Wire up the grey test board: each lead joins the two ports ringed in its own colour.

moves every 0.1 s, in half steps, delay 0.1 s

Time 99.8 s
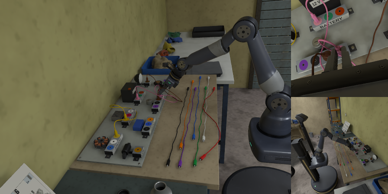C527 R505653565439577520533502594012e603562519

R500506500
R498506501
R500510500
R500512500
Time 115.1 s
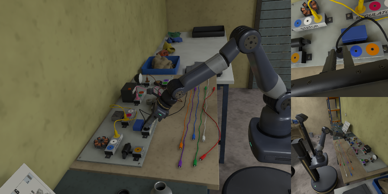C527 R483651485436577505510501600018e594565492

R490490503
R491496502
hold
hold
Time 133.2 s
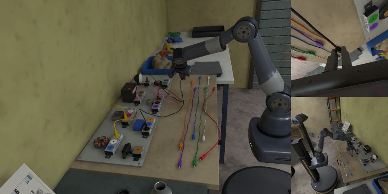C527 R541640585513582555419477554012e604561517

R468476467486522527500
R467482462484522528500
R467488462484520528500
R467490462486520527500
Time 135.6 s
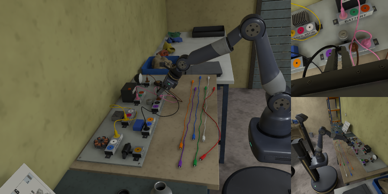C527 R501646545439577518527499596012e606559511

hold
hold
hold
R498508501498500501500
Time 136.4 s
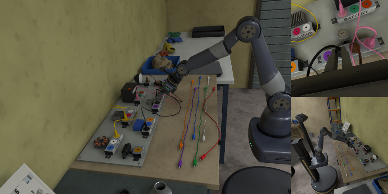C527 R500652546437576518528501596012e603560512

R503510500
R498508501
R497508502
R498510501
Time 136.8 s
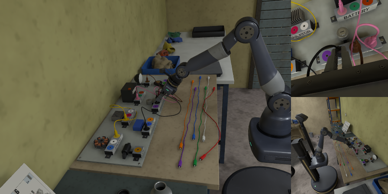C527 R499653546437576518528500596012e602561512

R500516500
R500524500
R501528502
R504528499
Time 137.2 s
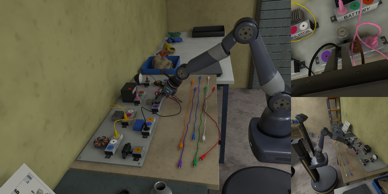C527 R499655546436575518528500596012e601562513

R504530499
hold
hold
R503524500
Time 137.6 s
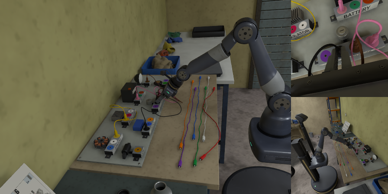C527 R499656546435574519528500596011e600562513

hold
R503522500
R503508500
R503496500
R503494500
hold
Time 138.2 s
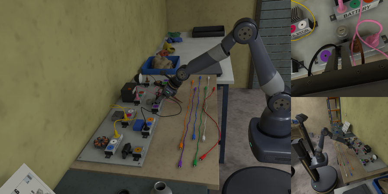C527 R499656546437576518528500596011e601562513

hold
R503498500
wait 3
R503498500500500500510
hold
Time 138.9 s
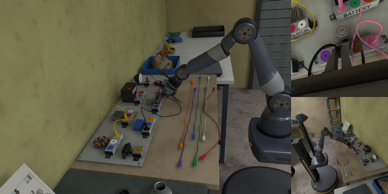C527 R499656546437576518528501596011e600562513

hold
hold
R504494499
R515482496
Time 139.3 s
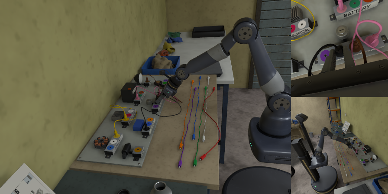C527 R500656546437576518528500596021e601562512

R526468494502498499500
R535458495505494493500
R540456499507490487500
R541456503509484480500
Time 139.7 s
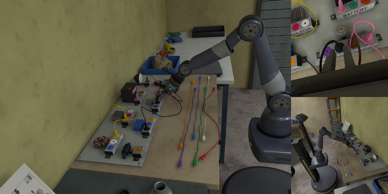C527 R505649545439578518525497597021e609558510

R542456510513480474500
R542458517514478473500
R542462527517478473500
R540470537516478472500
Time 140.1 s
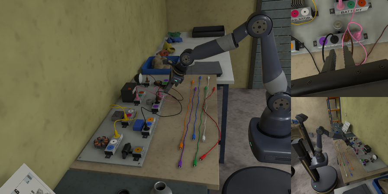C527 R514640547452586518508484598021e615555509

R538476541514478473500
R539484546514478473500
R539488546516478475500
R540492547517478473500
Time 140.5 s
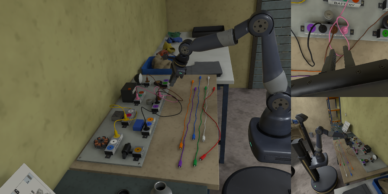C527 R523635557466592521488473596021e615555511

R540496547516478472500
R540500547516478472500
R539500546516480475500
R539500546516480475500
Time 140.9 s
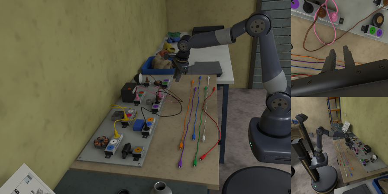C527 R531634567481594528466467588021e614556513

R540500547516478472500
R540502547516478472500
R538502544516478475500
R538504544516478475500
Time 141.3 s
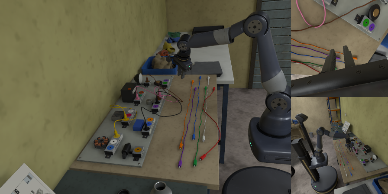C527 R539635577495593537445466577021e613557515

R539504546516478475500
R538508544514478473500
R535512544516480472500
R534518542517480473500
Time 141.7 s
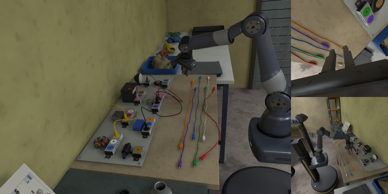C527 R548636587506588547427471562021e611558517

R531524542516478475500
R528528539516478475500
R526534538517478473500
R523538535516478475500
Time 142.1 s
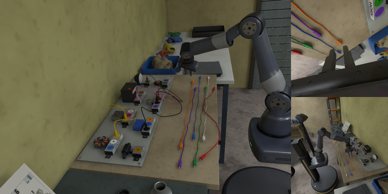C527 R554642596514579559413481546021e609560520

R521540532514478473500
R519542531516478475500
R518540529515480478500
R514534524511486481500
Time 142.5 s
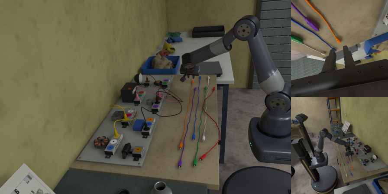C527 R558651603517569571405494529021e604563524

R511524517507492489500
R506512508502496496500
hold
hold
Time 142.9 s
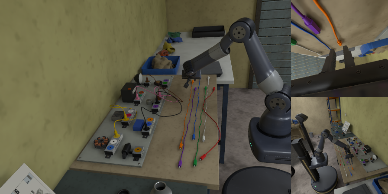C527 R560655607518565574403500524021e602564526

R503502510
R508508522
R510512528503502500500
R508512529
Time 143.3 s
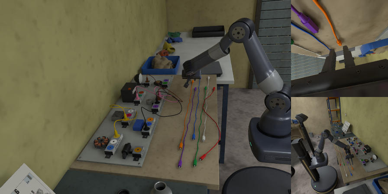C527 R561657610518564574403500524021e602566528

R507516528
R508518527500502500500
R505520519
R503520510
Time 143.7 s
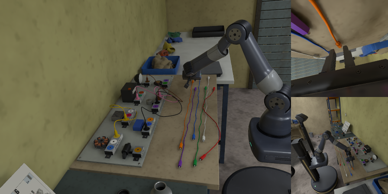C527 R562660616519564575403500525021e600568532

R504514505
hold
hold
R500500500500500500479
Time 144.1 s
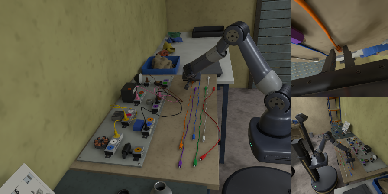C527 R562663617519564575403500525021e599569533

hold
hold
R502498499
hold
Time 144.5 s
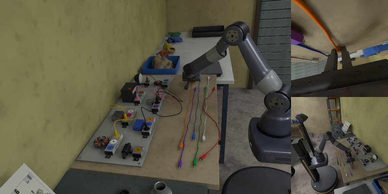C527 R562663617519564575403500525012e599569533

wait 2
R499484496
R497466493498502504500
R492440486493508511500
R487422480490512516500
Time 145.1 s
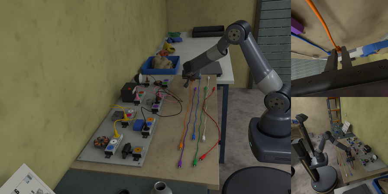C527 R561656615519566573404497528012e602566530

R479418468486516521500
R472422456486520524500
R464436442484520525500
R457454430482520525500
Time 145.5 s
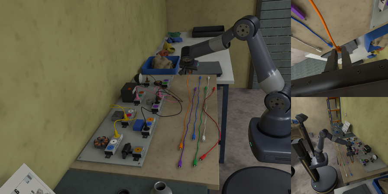C527 R555640606516576563410484541012e608561523

R456474425482520525500
R453486422484520525500
R453494422484520525500
R452494421482520525500
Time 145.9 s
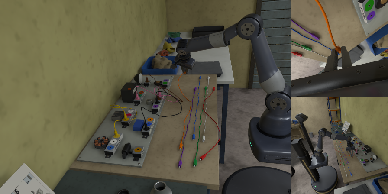C527 R545636589509586551422475557012e608559518

R452492421482520525500
R454494424483520527500
R455494421483520527500
R455494421483520524500
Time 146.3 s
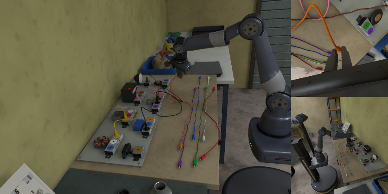C527 R534635571498592538437469571012e609558514

R453494422483520524500
R454494424483520527500
R457494424483520527500
R456494420483520527500
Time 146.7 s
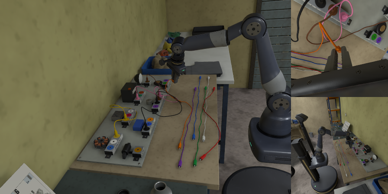C527 R524634554486595528455469584012e609557510

R455496421483520527500
R456494423483520527500
R456494423483518527500
R456494420483518527500
